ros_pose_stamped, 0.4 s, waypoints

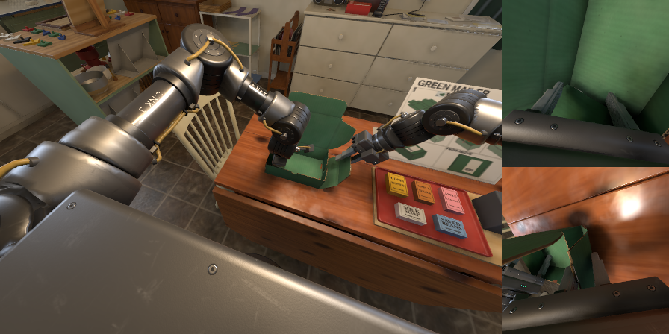R 581 -160 832, 0 49 -87, 0 -87 -49, 22. L 570 56 786, 52 3 -85, -85 -4 -52, 77. Base. Head 20 55. Camera 115 24 1313, 55 20 -81, 34 -94 0
right_pose: {position: {x: 0.5814, y: -0.1598, z: 0.8321}, orientation: {x: -0.967, y: -0.001, z: 0.001, w: 0.256}}
right_gripper: {position: 0.0224}
left_pose: {position: {x: 0.5700, y: 0.0563, z: 0.7859}, orientation: {x: -0.695, y: 0.665, z: -0.187, w: 0.198}}
left_gripper: {position: 0.0772}
base: {forward: 0.0000, left: 0.0000, turn_left: 0.000}
head: {pan: 0.351, tilt: 0.952}

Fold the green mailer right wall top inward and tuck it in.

right_pose: {position: {x: 0.5832, y: -0.1277, z: 0.8432}, orientation: {x: -0.988, y: 0.000, z: 0.001, w: 0.152}}
right_gripper: {position: 0.0220}
left_pose: {position: {x: 0.5709, y: 0.0575, z: 0.7728}, orientation: {x: -0.695, y: 0.664, z: -0.191, w: 0.200}}
left_gripper: {position: 0.0810}
